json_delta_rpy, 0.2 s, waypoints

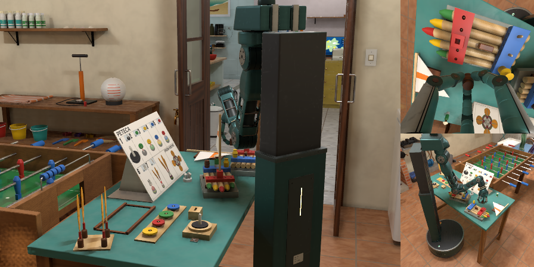R 434 -157 121, 1 -1 -100, -52 86 -1, 15, tips 0 -15 152, 15 9 152, -14 8 152. Base. Camera -1272 1100 668, 82 -52 -23, -54 -84 -1

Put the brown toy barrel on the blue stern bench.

{"arm": {"position": {"x": -52.7, "y": -9.3, "z": -1.5}, "rotation": {"roll": -0.3, "pitch": 1.0, "yaw": -5.6}, "grip": 0.00, "thumb": {"thumb_x": 0.0, "thumb_y": 7.6, "thumb_z": -3.6}, "index": {"index_x": -9.9, "index_y": -5.9, "index_z": -4.9}, "middle": {"middle_x": 10.7, "middle_y": -6.1, "middle_z": -5.8}}}
